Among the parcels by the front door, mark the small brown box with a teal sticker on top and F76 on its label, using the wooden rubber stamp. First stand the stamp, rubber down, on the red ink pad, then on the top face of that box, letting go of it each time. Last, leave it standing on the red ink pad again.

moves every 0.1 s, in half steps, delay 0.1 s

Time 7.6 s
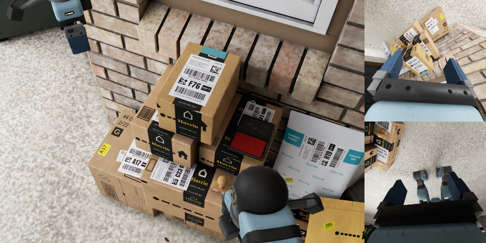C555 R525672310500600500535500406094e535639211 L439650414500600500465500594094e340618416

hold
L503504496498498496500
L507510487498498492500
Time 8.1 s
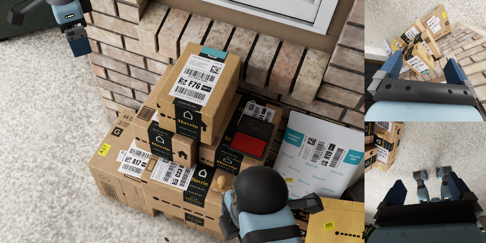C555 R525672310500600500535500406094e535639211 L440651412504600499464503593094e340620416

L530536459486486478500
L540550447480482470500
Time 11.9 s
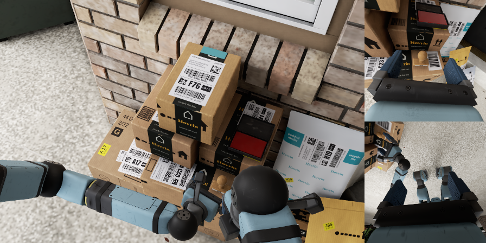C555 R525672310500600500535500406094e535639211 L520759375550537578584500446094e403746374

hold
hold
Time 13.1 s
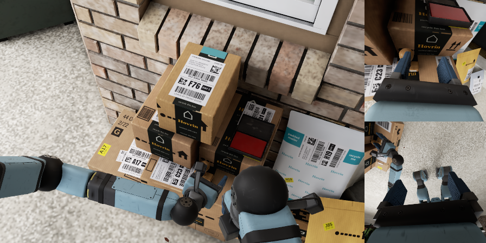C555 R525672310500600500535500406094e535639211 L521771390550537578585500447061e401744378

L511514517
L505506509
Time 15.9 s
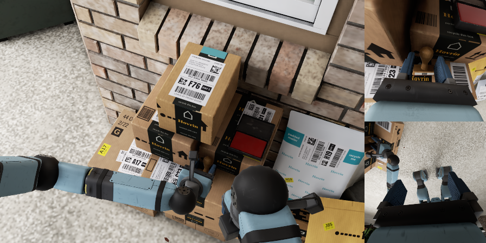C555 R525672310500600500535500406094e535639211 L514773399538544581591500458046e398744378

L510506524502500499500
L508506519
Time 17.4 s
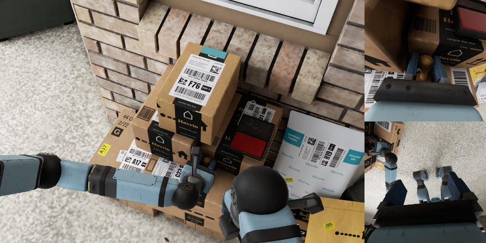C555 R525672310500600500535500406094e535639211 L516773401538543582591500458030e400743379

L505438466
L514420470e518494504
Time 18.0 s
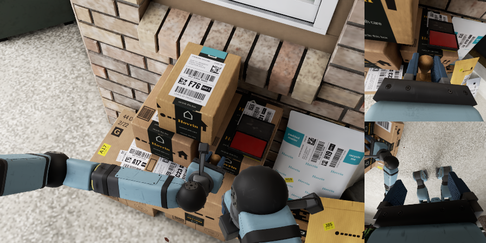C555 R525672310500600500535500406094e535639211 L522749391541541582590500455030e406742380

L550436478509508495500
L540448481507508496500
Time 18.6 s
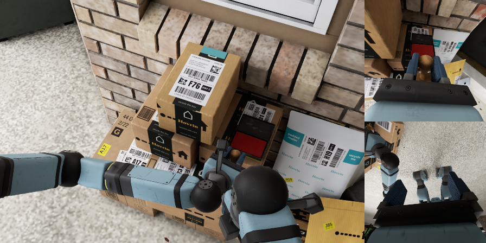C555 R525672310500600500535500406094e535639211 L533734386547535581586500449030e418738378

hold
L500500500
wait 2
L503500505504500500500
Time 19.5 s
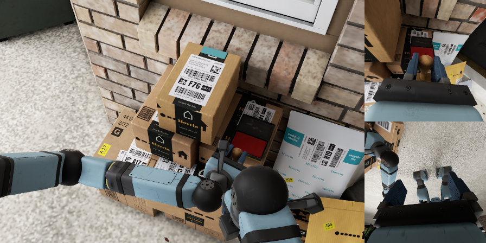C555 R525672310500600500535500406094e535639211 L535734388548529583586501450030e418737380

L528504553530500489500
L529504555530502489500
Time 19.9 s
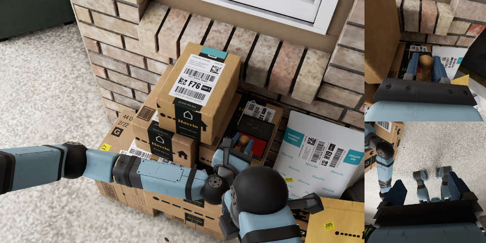C555 R525672310500600500535500406094e535639211 L541735400550506586586504450030e421734383

L525510548526500489500
L516524534519500492500
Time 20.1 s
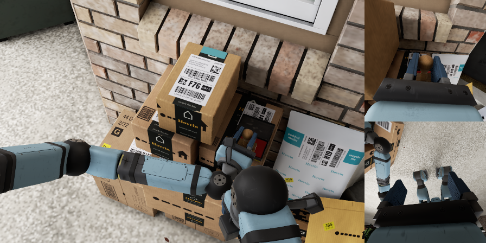C555 R525672310500600500535500406094e535639211 L544736406550494587587505450030e423732384

L509538518512500496500
L503538505
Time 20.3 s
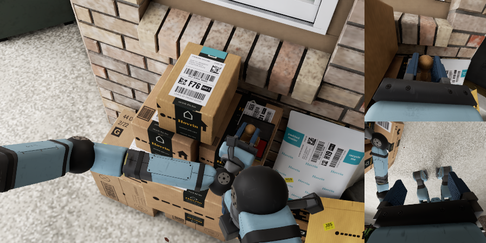C555 R525672310500600500535500406094e535639211 L546738410549485586587506451030e425731384

L500530500
L500520500
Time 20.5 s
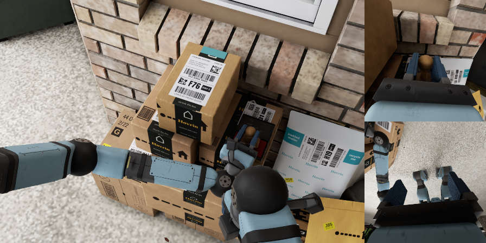C555 R525672310500600500535500406094e535639211 L547742411549483585587506451030e426731383

L500514500
hold
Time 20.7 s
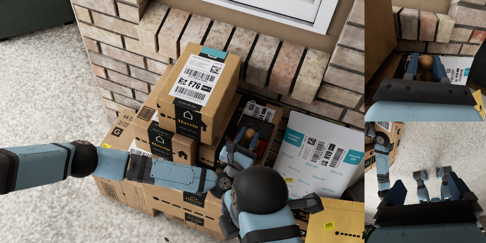C555 R525672310500600500535500406094e535639211 L547744411549483585587507451030e427732382

hold
hold
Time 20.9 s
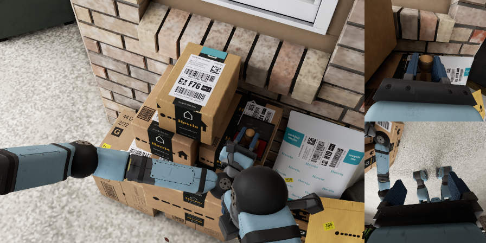C555 R525672310500600500535500406094e535639211 L547745411549483585587507451030e427732382

hold
L500506500500500500530
hold
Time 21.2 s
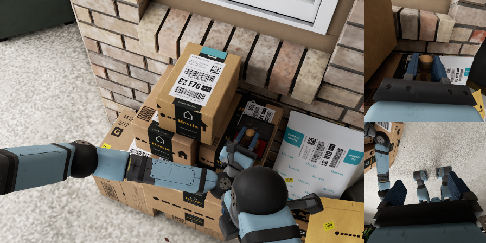C555 R525672310500600500535500406094e535639211 L547745411549483585587507451030e427732382

hold
hold
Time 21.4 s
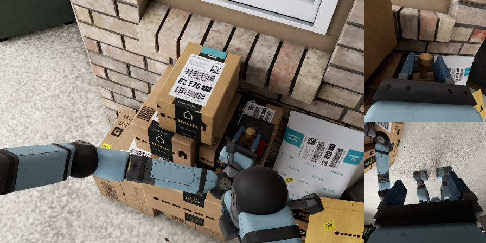C555 R525672310500600500535500406094e535639211 L547746411549483585587507451053e427732382

hold
hold
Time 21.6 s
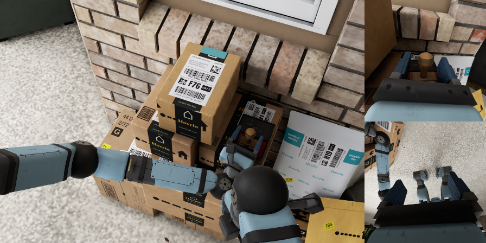C555 R525672310500600500535500406094e535639211 L547746411549483585587507451060e427732382

hold
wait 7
L500500500496500502500
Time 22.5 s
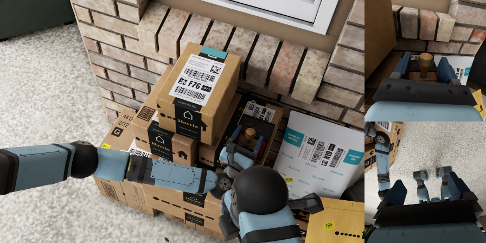C555 R525672310500600500535500406094e535639211 L547745411549483585587507451060e427732381

L501502502490500503500
L502502504483502507500e495496507
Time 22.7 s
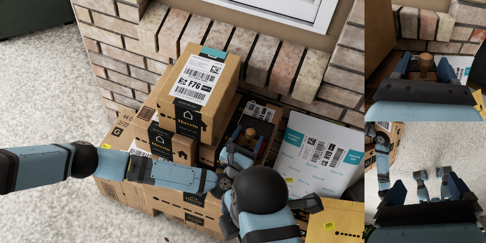C555 R525672310500600500535500406094e535639211 L547745411550484585587507451060e427732382

L503502505478502510500
L502500508473502512500
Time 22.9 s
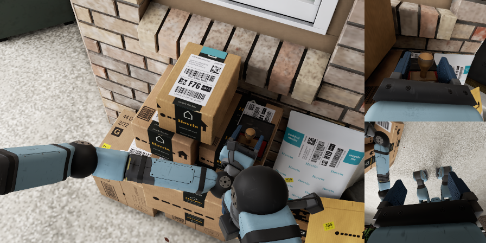C555 R525672310500600500535500406094e535639211 L547746411550490586586506450060e426732382

L502502508469502514500
L505500509467502515500
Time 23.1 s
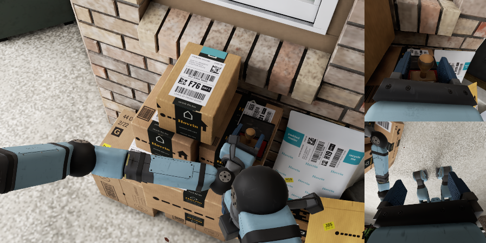C555 R525672310500600500535500406094e535639211 L548746412551502586586504449060e425732383

L504500507467502515500e502494508
L505500504469502514500
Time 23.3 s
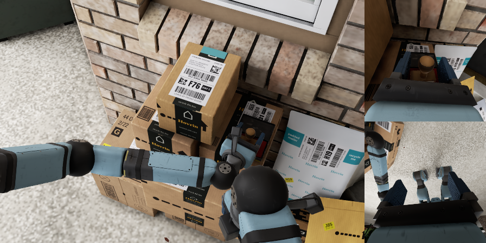C555 R525672310500600500535500406094e535639211 L548746413551515585585503448060e425732383

L503500505474502511500e504502495
L501500502481500508500
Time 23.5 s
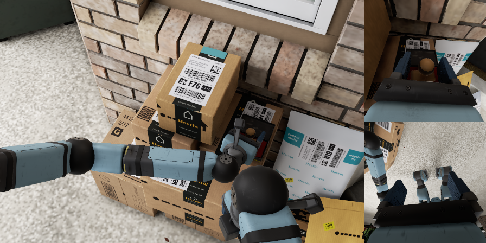C555 R525672310500600500535500406094e535639211 L548746413551528582585501447060e425731384

L501502502488500504500e501510486
hold
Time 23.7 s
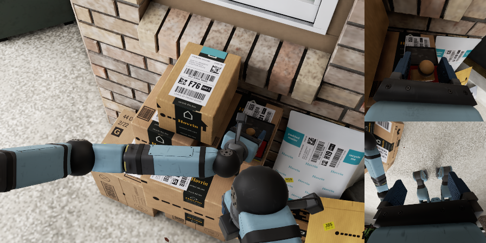C555 R525672310500600500535500406094e535639211 L549746414550536579585500447060e426731383

hold
hold
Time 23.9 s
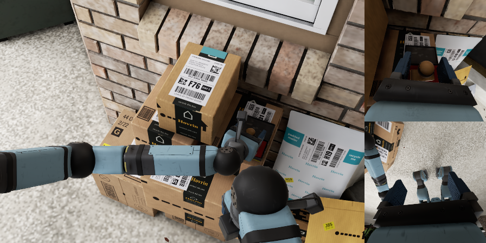C555 R525672310500600500535500406094e535639211 L549746414550538578584499446060e426732382

L500500500500500500465
hold
hold
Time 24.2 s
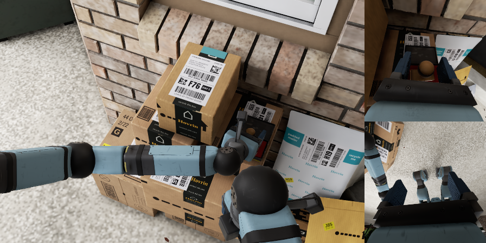C555 R525672310500600500535500406094e535639211 L549746414550538578584499446060e426732382

hold
hold
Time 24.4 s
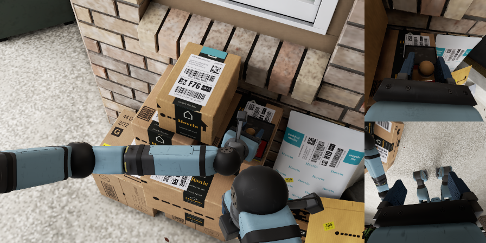C555 R525672310500600500535500406094e535639211 L549746414550538578584499446035e426732382

hold
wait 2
L500488500e502504495
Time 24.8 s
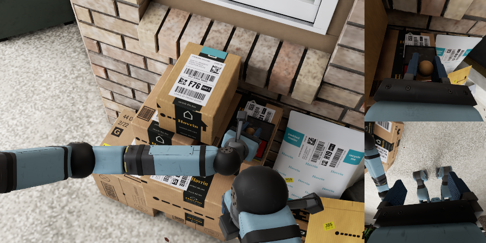C555 R525672310500600500535500406094e535639211 L549746414550538578584499446030e426732382

L500474500e502508487
L501452497e505512479
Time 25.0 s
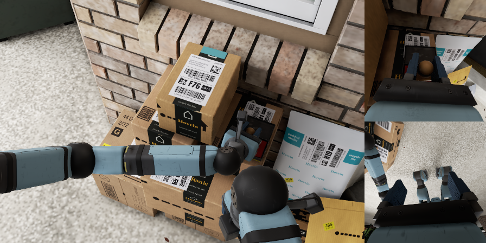C555 R525672310500600500535500406094e535639211 L549745414550538578584499446030e426733381

L500432500e511512474
L500414500e518508470
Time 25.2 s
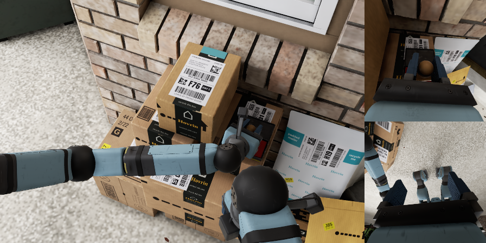C555 R525672310500600500535500406094e535639211 L549740414550538578584499446030e426734379

L500402500e524500476
L499396498e531496477
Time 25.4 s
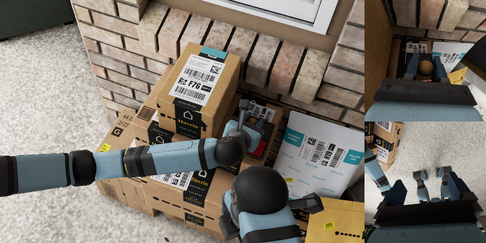C555 R525672310500600500535500406094e535639211 L549731414550538578584499446030e428735376

L498398501e533496473
L491400505e535496468
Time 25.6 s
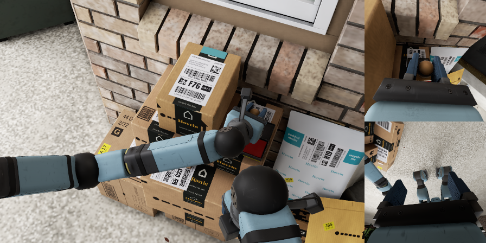C555 R525672310500600500535500406094e535639211 L549719414550538578584499446030e431735373

L476402510e523492483
L456414519e507500492
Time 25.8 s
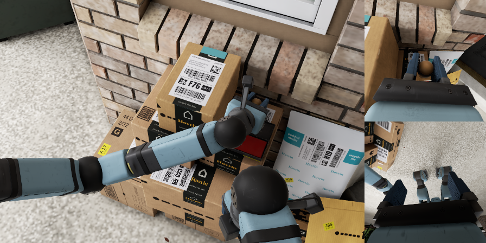C555 R525672310500600500535500406094e535639211 L548708414550538578584499446030e435734370

L435430528503500501500e492510493
L421456535e468516508
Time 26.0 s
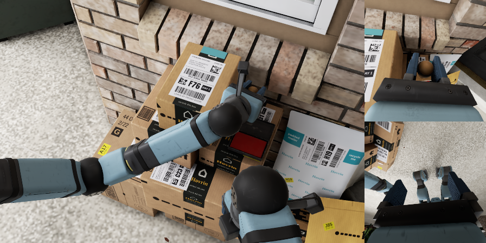C555 R525672310500600500535500406094e535639211 L543698416550538578584499446030e436734369

L412476540e457524505
L406488541e455530492
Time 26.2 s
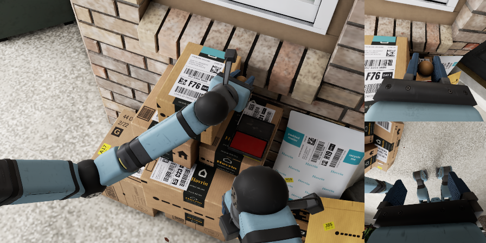C555 R525672310500600500535500406094e535639211 L534693420550538578584500446030e433736370

L407496538
L417500535
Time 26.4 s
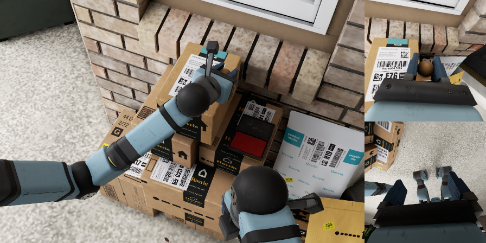C555 R525672310500600500535500406094e535639211 L524691425550537578584500446030e427739369

L431502532
L453500523
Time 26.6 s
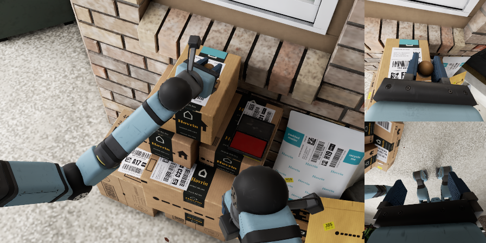C555 R525672310500600500535500406094e535639211 L514691429550537578584500446030e421742370

L471500513
L487500505
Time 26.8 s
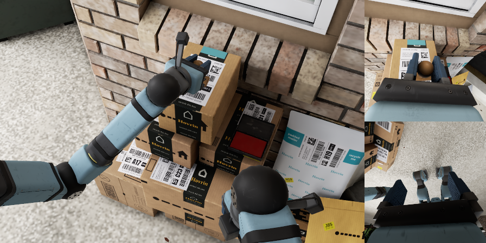C555 R525672310500600500535500406094e535639211 L509691431550537578584500446030e417743371

hold
L500500500
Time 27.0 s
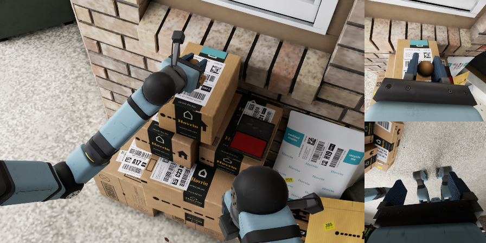C555 R525672310500600500535500406094e535639211 L507691432550537578584500446030e416743372

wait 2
L502508504
L505516509
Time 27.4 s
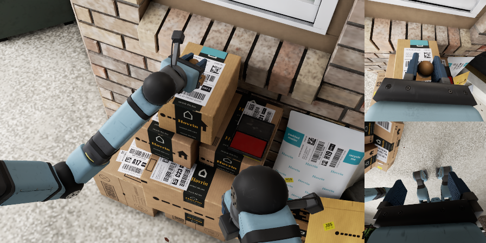C555 R525672310500600500535500406094e535639211 L507691432550537578584500446030e416743372

L507526512
L508532514e488504502
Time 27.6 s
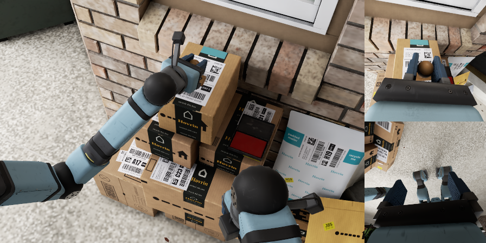C555 R525672310500600500535500406094e535639211 L507693433550537578584500446030e415743371

L506528511
L501522506
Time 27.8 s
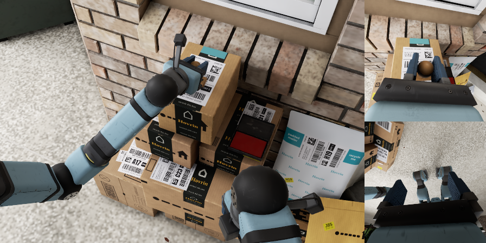C555 R525672310500600500535500406094e535639211 L508697435550537578584500446030e414744371

L501518502
L500512500
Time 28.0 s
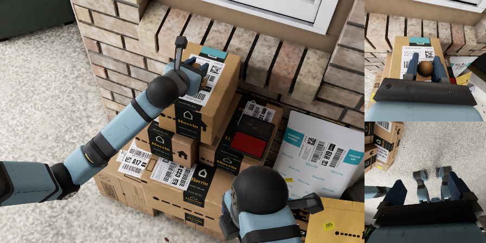C555 R525672310500600500535500406094e535639211 L509699435550537578584500446030e413744371

L500508500498500501500
hold
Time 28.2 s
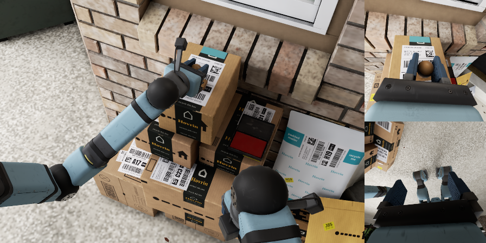C555 R525672310500600500535500406094e535639211 L509700435550537578584500446030e412745371

hold
hold
L501504502498500501530
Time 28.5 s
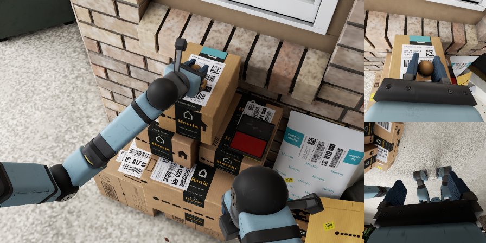C555 R525672310500600500535500406094e535639211 L508700435550537578584500446030e412745371

hold
hold
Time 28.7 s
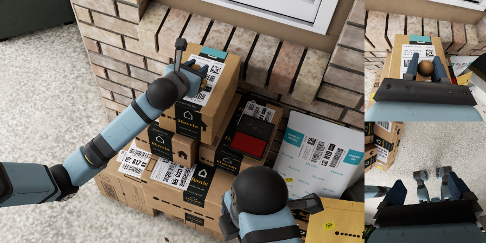C555 R525672310500600500535500406094e535639211 L508700435549538578585500447031e412745371

L500500500
hold
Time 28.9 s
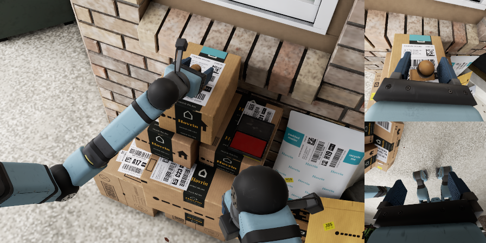C555 R525672310500600500535500406094e535639211 L509701435549538578584500447060e412745371

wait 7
L500500500500500500465
hold
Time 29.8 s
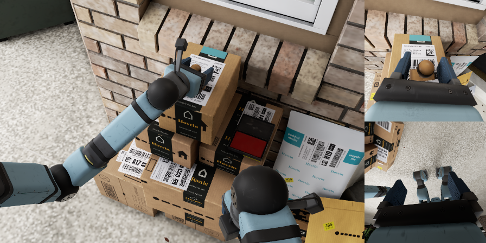C555 R525672310500600500535500406094e535639211 L509701435550538578584500446060e412745370

hold
hold
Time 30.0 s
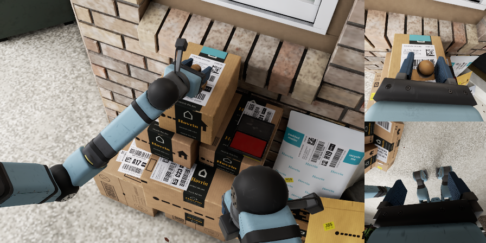C555 R525672310500600500535500406094e535639211 L509701435550538578584500446037e412745370

hold
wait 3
L500490500
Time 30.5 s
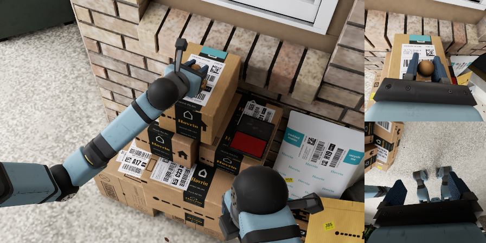C555 R525672310500600500535500406094e535639211 L509701435550538578584500446030e412745370

L503478496
L516466487
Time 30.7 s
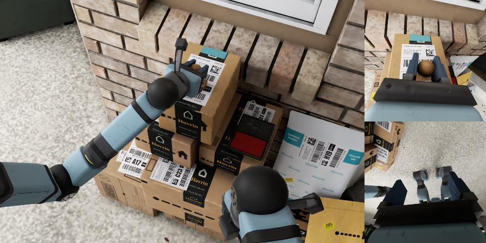C555 R525672310500600500535500406094e535639211 L509700435550538578584500446030e413745371

L533462473
L554472457e551484489
